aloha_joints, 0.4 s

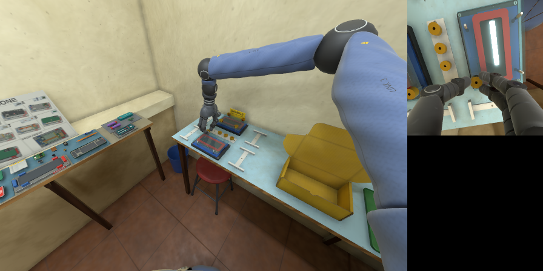R joints 109 11 -111 88 -74 19 31, 808 59 66, -1 0 -100, -71 70 0, 15, tips 0 -20 176, 15 17 177, -15 19 178. Torso joints 556. Base. Camera 141 7 581, 76 10 -64, 12 -99 0
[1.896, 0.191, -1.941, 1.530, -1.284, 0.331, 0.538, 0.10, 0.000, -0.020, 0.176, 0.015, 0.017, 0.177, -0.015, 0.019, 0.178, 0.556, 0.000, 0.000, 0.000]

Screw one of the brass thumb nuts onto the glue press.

[1.838, 0.209, -1.847, 1.521, -1.366, 0.269, 1.311, 0.00, 0.000, -0.014, 0.174, 0.015, 0.012, 0.176, -0.015, 0.014, 0.176, 0.555, 0.000, 0.000, 0.000]
